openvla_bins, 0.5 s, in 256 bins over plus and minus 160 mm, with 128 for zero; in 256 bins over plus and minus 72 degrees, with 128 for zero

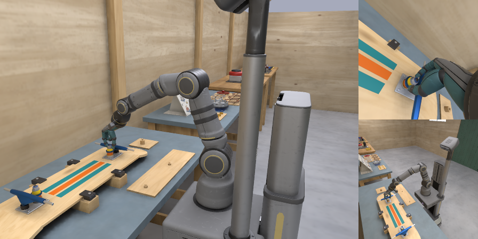R -294 111 1182, 1 96 29, -81 -16 56, 14, tips 13 21 104, 13 58 105, 5 37 62. Base. Camera 559, 1 -96 -29

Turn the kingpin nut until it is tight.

126 127 128 129 43 103 44 128 128 128 128 128 128 128 128 128 128 128 128
